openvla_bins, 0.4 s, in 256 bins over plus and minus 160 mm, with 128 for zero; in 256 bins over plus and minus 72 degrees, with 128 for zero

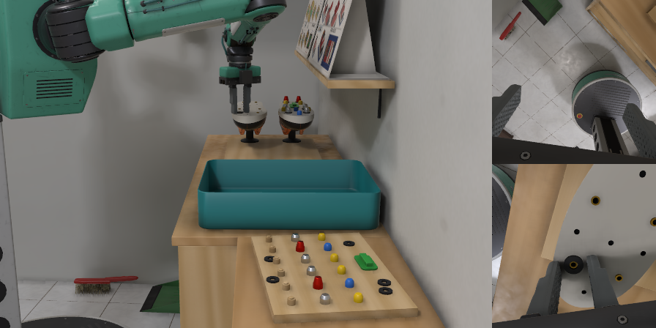R -17 -158 1746, 0 97 25, 88 -12 46, 28. L -299 -518 2033, 0 97 24, 55 20 -81, 110. Base. Camera 431, 0 -97 -24

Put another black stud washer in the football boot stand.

129 100 86 128 127 128 66 128 128 128 128 128 128 255 128 128 128
